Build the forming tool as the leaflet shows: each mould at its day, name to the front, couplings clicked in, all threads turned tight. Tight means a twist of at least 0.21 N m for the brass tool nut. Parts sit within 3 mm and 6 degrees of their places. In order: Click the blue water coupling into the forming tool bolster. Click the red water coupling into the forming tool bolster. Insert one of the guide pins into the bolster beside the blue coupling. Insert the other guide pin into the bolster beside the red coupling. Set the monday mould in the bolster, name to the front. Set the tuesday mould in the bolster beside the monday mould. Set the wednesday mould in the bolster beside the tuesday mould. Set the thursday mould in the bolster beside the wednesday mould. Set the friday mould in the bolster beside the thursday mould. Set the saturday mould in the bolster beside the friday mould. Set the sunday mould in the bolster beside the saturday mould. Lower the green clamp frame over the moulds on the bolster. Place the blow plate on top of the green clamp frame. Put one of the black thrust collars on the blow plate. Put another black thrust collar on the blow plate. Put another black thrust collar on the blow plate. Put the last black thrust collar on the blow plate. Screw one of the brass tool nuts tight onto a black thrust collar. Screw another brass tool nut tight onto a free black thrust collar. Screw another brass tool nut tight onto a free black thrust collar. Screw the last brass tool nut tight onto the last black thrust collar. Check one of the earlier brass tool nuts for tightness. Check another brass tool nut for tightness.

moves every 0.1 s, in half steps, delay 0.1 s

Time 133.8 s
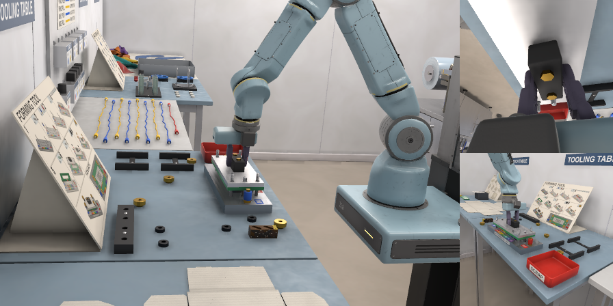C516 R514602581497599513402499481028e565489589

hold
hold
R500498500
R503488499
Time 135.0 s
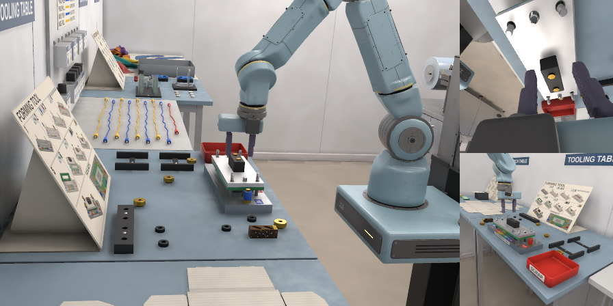C516 R518593562499600508400499496042e572486583

R518526400493522500500
R517532402492522502500
R516538409492522502500
R513548424493518500500
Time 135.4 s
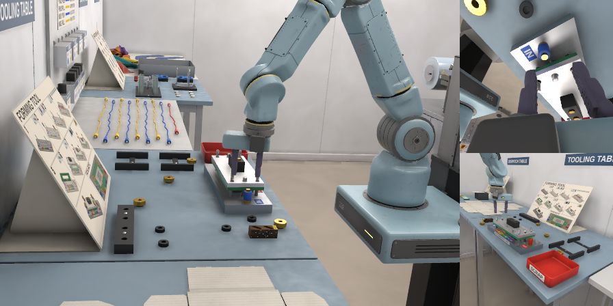C516 R521600541499600503401499513042e566490574

R510552444494514501500
R506546467
R503534485497502501500
R501518496
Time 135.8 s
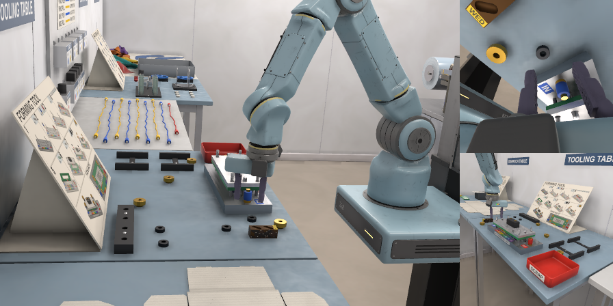C516 R523609532499600500402499519042e560494567

R500506500500500500500
hold
hold
R500510500500500500490
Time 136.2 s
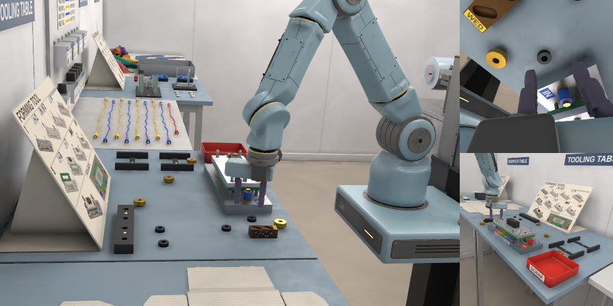C516 R523610532499600500402499520042e560495567

R502522501
R503532502
R502534501
R500528500
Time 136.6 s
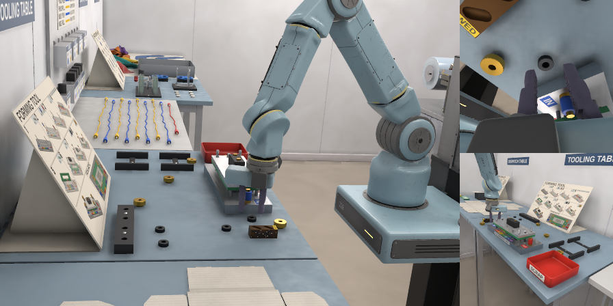C516 R523615533499600500402499520032e558497565

R500520500
R499512502
R497508501
R497504501
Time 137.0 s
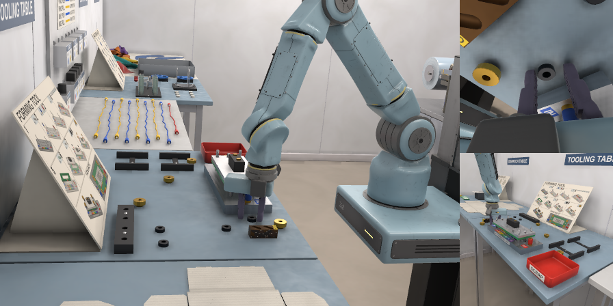C516 R523619533499600500402499519032e555500563

hold
hold
R500500500500500500468
hold
hold
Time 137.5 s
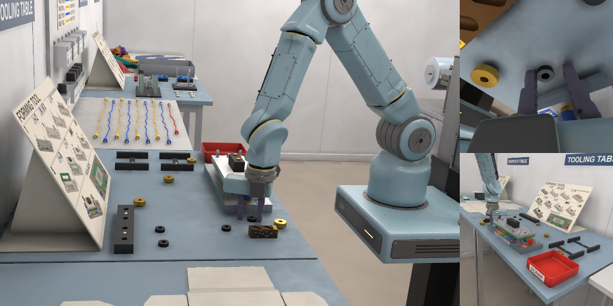C516 R523620533499600500402499519022e555500563

hold
hold
hold
R500492500
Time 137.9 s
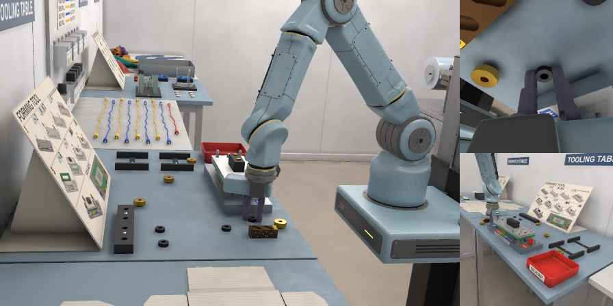C516 R523620533499600500402499519019e555500563

R499476502
R500454507500504500500
R503430514500506500500
R506420531498512499500
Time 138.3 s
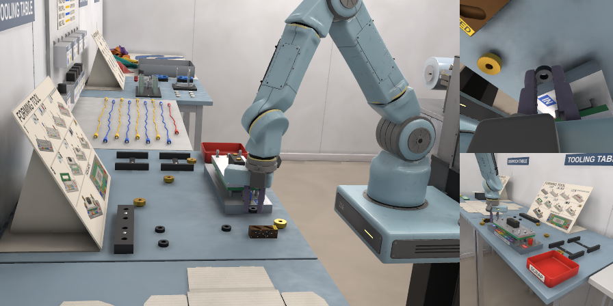C516 R523612534499600500402499521018e558497566

R507422556498524499500
R508438576500532500500
R510460584501536498500
R508484573501532498500
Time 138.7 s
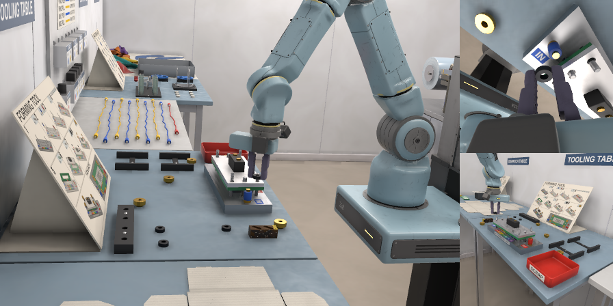C516 R524597547499600499408499539018e570487576

R505502549500522500500
R503508527500512500500
hold
hold
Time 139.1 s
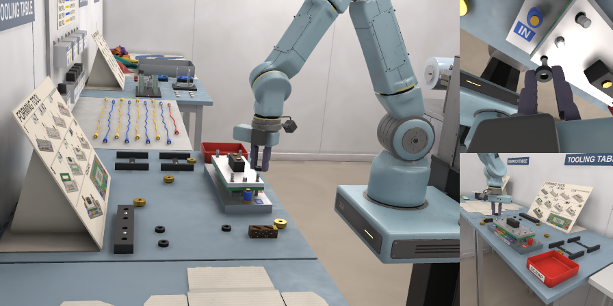C516 R526597556499600499415500552018e574485580

hold
hold
R498506499
R497510501
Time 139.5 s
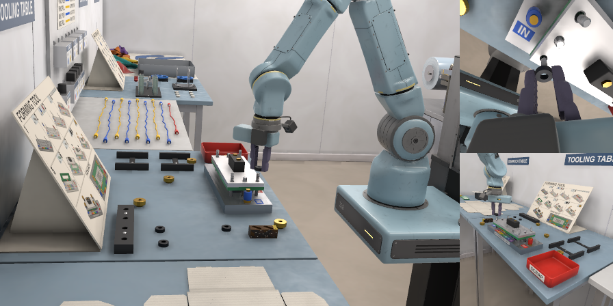C516 R525598556499600499415500552018e573485580

R497512501
R500510500
R500510500
R500510500
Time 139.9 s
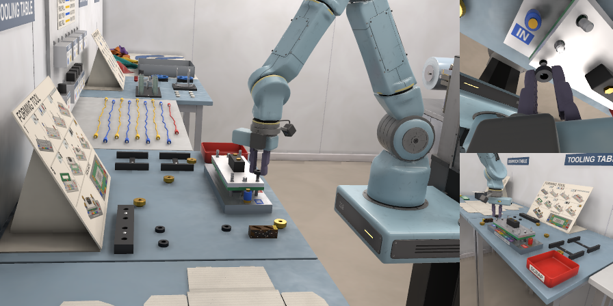C516 R525600556499600499415500552018e572486580

R500514500
R500514500
R500514500
R500512500
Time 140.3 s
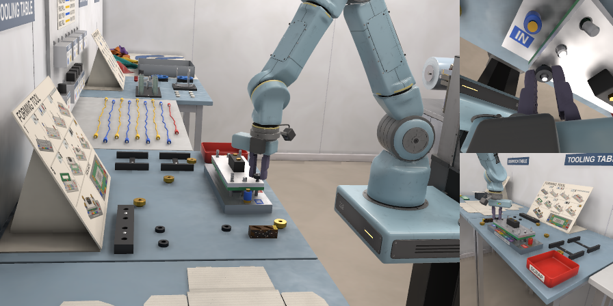C516 R525603556499600499415500552018e569487579

R500508500
R500504500
hold
R500502500
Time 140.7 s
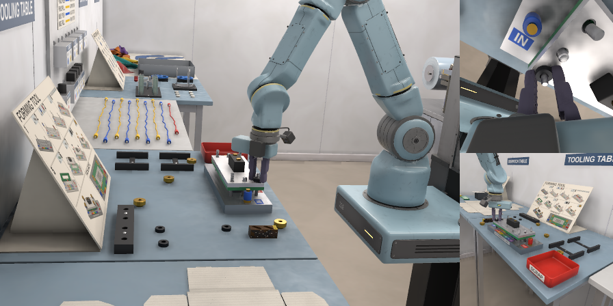C516 R525604556499600499415500552018e568488579

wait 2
R500502500501500498514
hold
R500500500500500500500
hold
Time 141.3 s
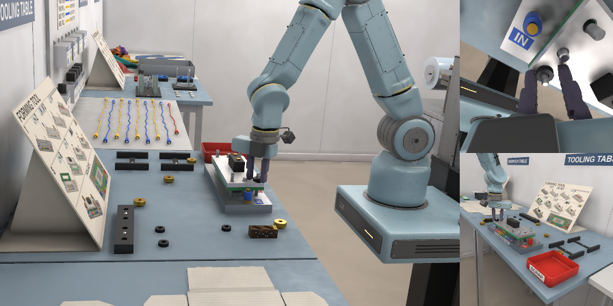C516 R525604556500600500415500552032e568488578

R500494500
R501482498
R498472489
R491468477
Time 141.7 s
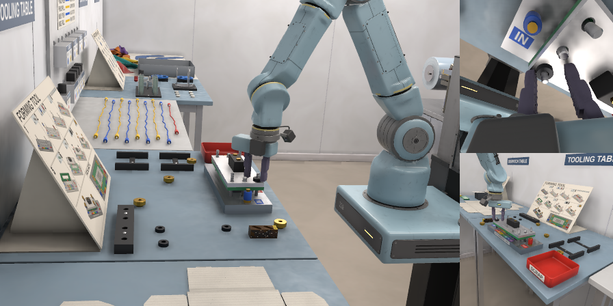C516 R525602556500600500415500552033e571486579

R480476455
R471492433
R465506417
R463512413
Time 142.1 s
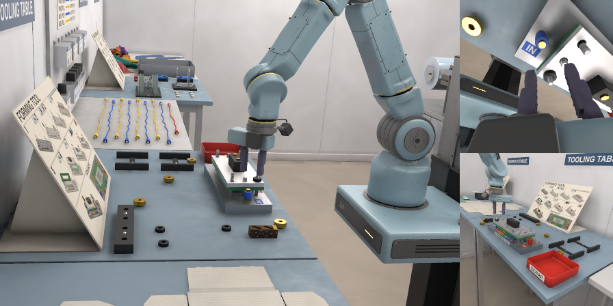C516 R520598545500600500415500552033e567489573

R461514412
R461520412
R465528420
R471536433
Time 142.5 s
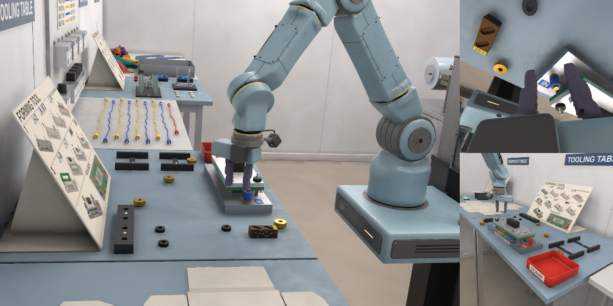C516 R512602526500600500415500552033e558497562

R479538454
R490534476
R496522492
R498510499
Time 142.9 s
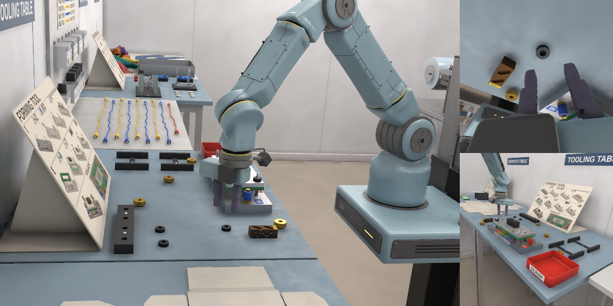C516 R508608517500600500415500552033e554503557

R500502500
hold
hold
R503512499
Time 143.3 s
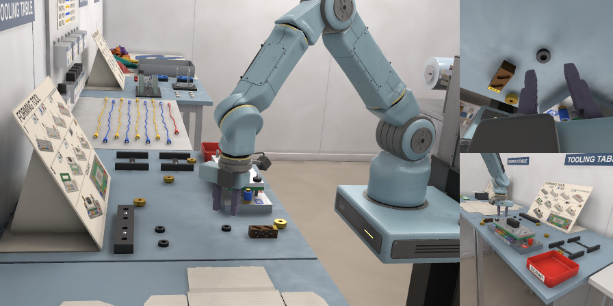C516 R508610517500600500415500552033e553503557

R504524498
R504532498
R503534499
R502528501
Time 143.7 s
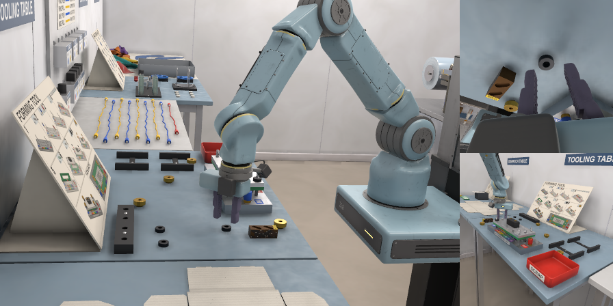C516 R509616517500600500415500552033e551506555

R500520500
R497510501
R496508502
R496504502
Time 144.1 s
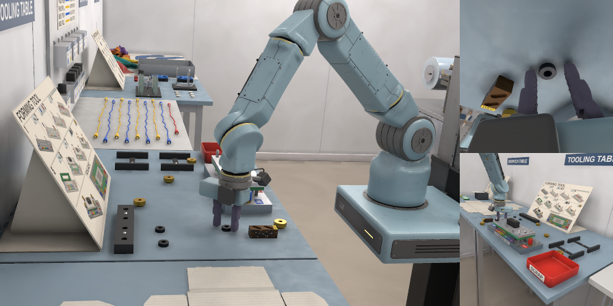C516 R509619517500600500415500552033e549508554

hold
hold
hold
R500500500499500502468
hold
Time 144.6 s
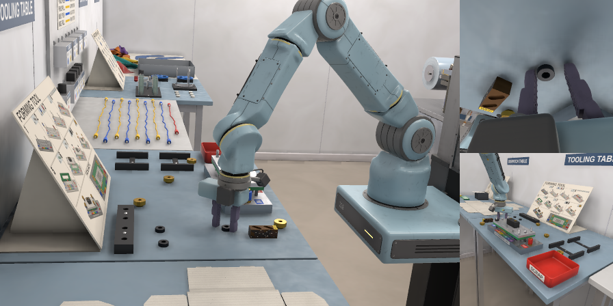C516 R508619517499600499415500552033e549508554

R500500500500500500500
hold
hold
hold
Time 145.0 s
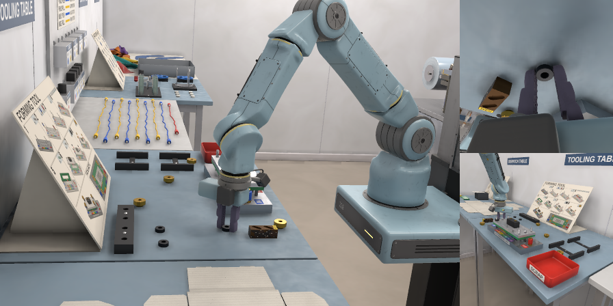C516 R508619517499600499415500552020e549508554

hold
hold
R500492500
R502478501
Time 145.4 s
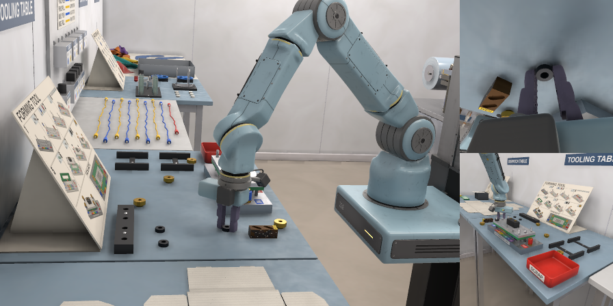C516 R508619517499600499415500552020e550508554

R502456508
R499432519
R503424538
R504428564
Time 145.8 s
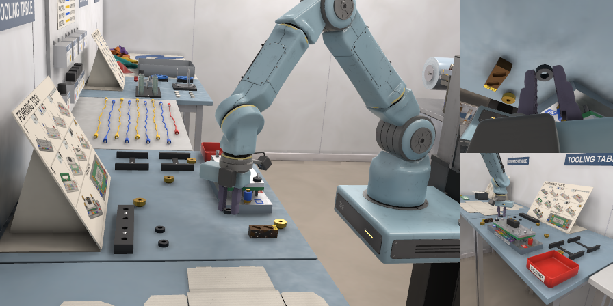C516 R509608520499600499415500552020e553503558

R505442584
R506458597
R507474599
R505484595
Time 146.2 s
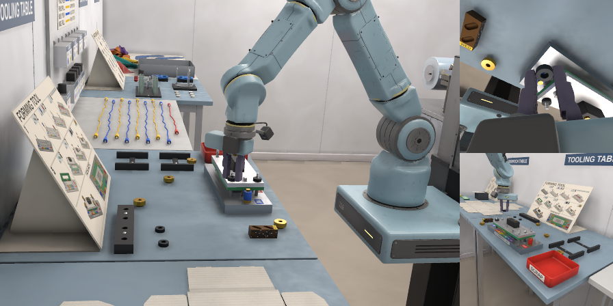C516 R510596541499600499415500552020e563491573

R502496574
R502508550
R502512526
hold
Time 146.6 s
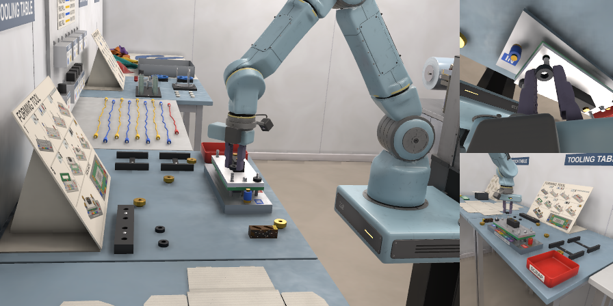C516 R511597553499600499415500552020e565490579

R501502503
hold
hold
R498506499
R496512499
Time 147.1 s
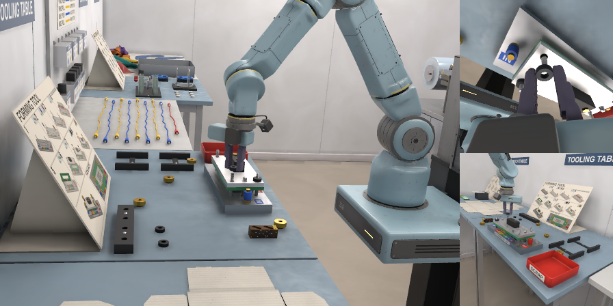C516 R511597553499600499415500552020e564490579

R496512499
R498510499
R500510500
R500510500
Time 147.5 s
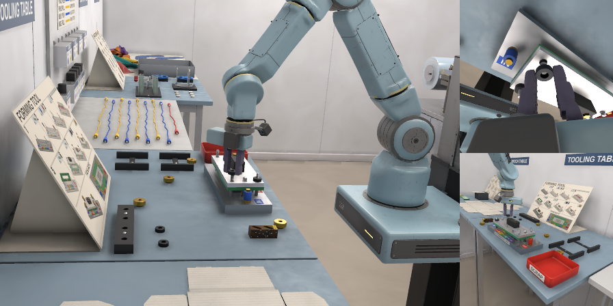C516 R510600553499600499415500552020e562491578

R500512500
R500514500
R500514500
R500512500
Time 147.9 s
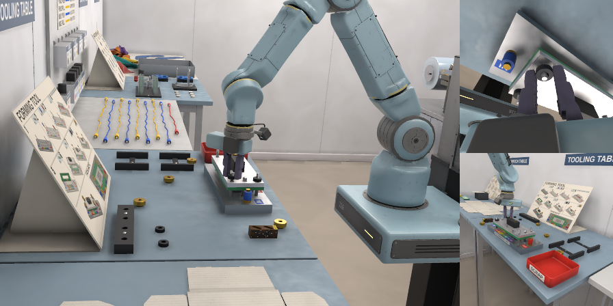C516 R510603553499600499415500552020e561492578

R500508500
R500504500
hold
hold
R500502500500500500512
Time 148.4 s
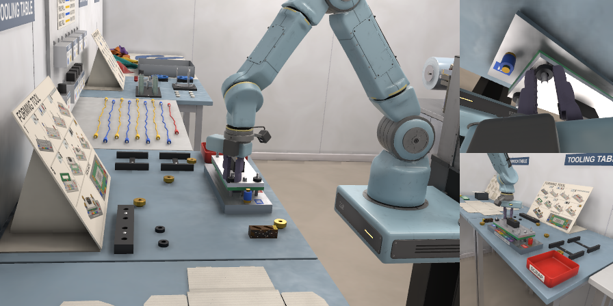C516 R510604553499600499415499552020e560493578

hold
hold
hold
hold
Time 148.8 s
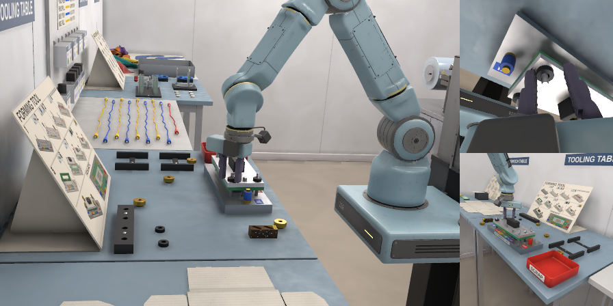C516 R510604553499600499415500552032e560493578

hold
R500494500
R501480498
R497466491
R484460477
R465470459
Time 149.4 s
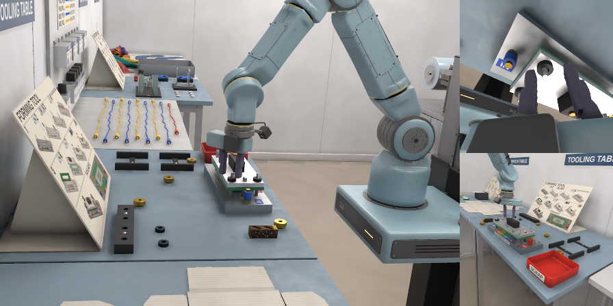C516 R509599552499600499415499552032e563491578

R449486440
R438500428
R434510423
R434514423
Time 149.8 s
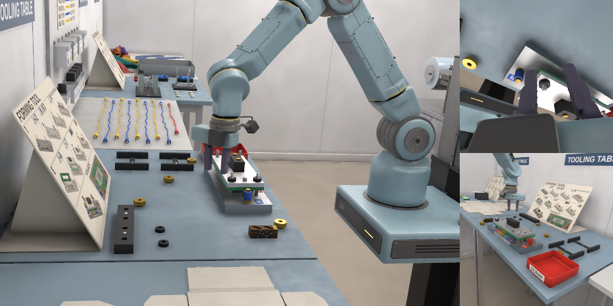C516 R498596539499600500415500552032e554498570

R434516423
R436518424
R434520423
R441528430
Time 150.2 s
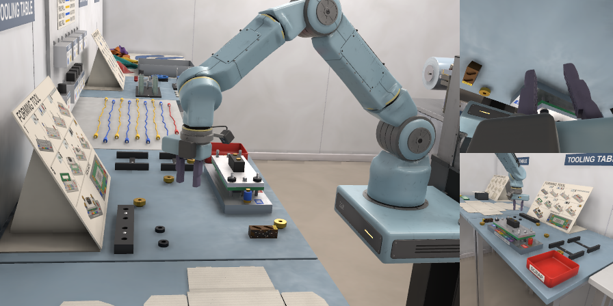C516 R484600522500600500415500552032e543512559

R450536441
R465540459
R480536479
R493524493
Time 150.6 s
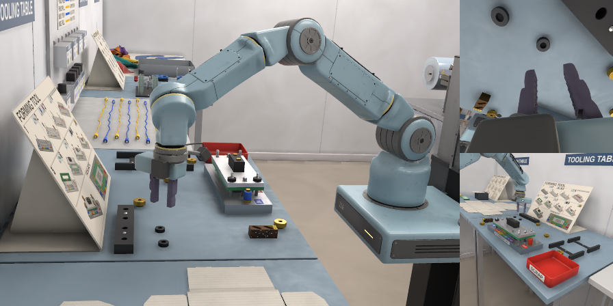C516 R474607511499600500415500552032e537525552

R499512497
R501502498
hold
hold
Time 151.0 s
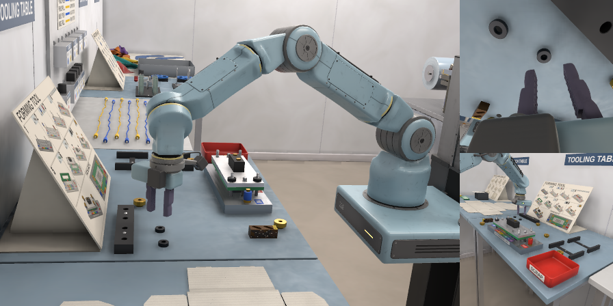C516 R474610510499600499415500552032e536526552

R500512500
R503524499
R504534498
R502534497
